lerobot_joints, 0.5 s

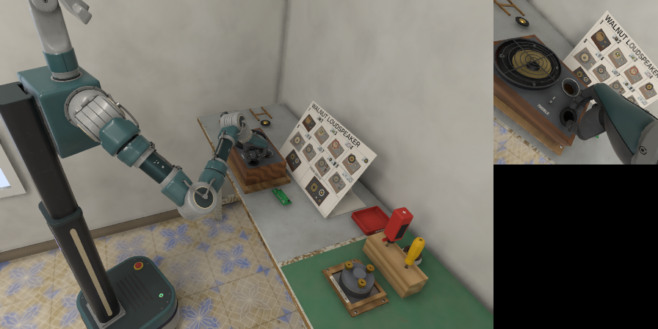R joints 26 45 -25 107 28 -81 42, 562 -260 128, -1 1 -100, 98 -22 -1, 24, tips 15 27 124, 24 66 126, 6 66 125, -10 41 66, -21 39 60. Torso joints 771. Base. Camera -180 -970 898, 55 56 -62, 73 -68 3
{"j1.pos": 26.3, "j2.pos": 44.5, "j3.pos": -25.0, "j4.pos": 107.3, "j5.pos": 28.2, "j6.pos": -81.4, "j7.pos": 42.0, "grip.pos": 25, "thumb_x.pos": 15.3, "thumb_y.pos": 27.3, "thumb_z.pos": 124.1, "index_x.pos": 23.8, "index_y.pos": 66.3, "index_z.pos": 125.6, "middle_x.pos": 6.2, "middle_y.pos": 66.4, "middle_z.pos": 125.0, "ring_x.pos": -9.9, "ring_y.pos": 40.6, "ring_z.pos": 66.4, "little_x.pos": -21.3, "little_y.pos": 39.0, "little_z.pos": 59.9, "t1.pos": 770.6, "forward.pos": 0.0, "left.pos": 0.0, "turn_left.pos": 0.0}

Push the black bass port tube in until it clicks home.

{"j1.pos": 24.7, "j2.pos": 43.9, "j3.pos": -25.6, "j4.pos": 105.7, "j5.pos": 26.8, "j6.pos": -78.7, "j7.pos": 42.0, "grip.pos": 25, "thumb_x.pos": 15.4, "thumb_y.pos": 27.1, "thumb_z.pos": 124.1, "index_x.pos": 23.8, "index_y.pos": 66.4, "index_z.pos": 125.5, "middle_x.pos": 6.1, "middle_y.pos": 67.0, "middle_z.pos": 125.0, "ring_x.pos": -9.9, "ring_y.pos": 41.0, "ring_z.pos": 66.0, "little_x.pos": -21.0, "little_y.pos": 39.0, "little_z.pos": 60.3, "t1.pos": 770.5, "forward.pos": 0.2, "left.pos": 0.0, "turn_left.pos": 0.0}
